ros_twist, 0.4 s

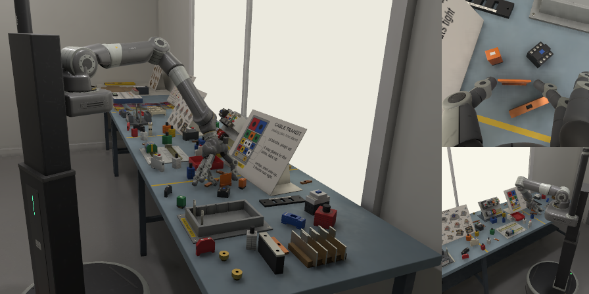R 439 -440 34, -12 -55 -82, -97 23 -1, 77, tips 0 -51 176, 30 123 159, 0 49 178, -30 124 157. Base. Camera -662 -1388 608, 72 63 -29, 67 -74 3

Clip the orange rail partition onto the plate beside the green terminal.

twist: {linear: {x: -0.001, y: -0.011, z: 0.005}, angular: {x: 0.69, y: -0.15, z: 0.02}}
gripper: {position: 0.077}
thumb: {thumb_x: 0.000, thumb_y: 0.000, thumb_z: 0.000}
index: {index_x: 0.000, index_y: 0.000, index_z: 0.000}
middle: {middle_x: 0.000, middle_y: 0.000, middle_z: 0.000}
ring: {ring_x: 0.000, ring_y: 0.000, ring_z: 0.000}
cmd_vel: {linear: {x: 0.000, y: 0.000}, angular: {z: 0.000}}
